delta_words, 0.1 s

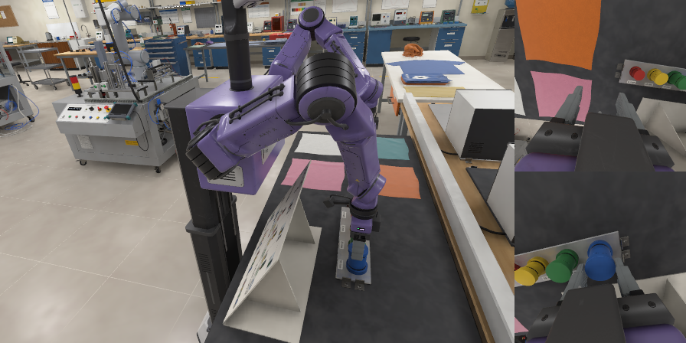R 237 618 619, 0 100 0, -32 0 -95, 53. L 340 489 977, 0 100 0, -32 0 -95, 64. Base. Camera 1502, -4 50 87, 100 7 0

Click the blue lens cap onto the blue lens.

R down 3 tipaway 0 close 10 L right 0 B500500500
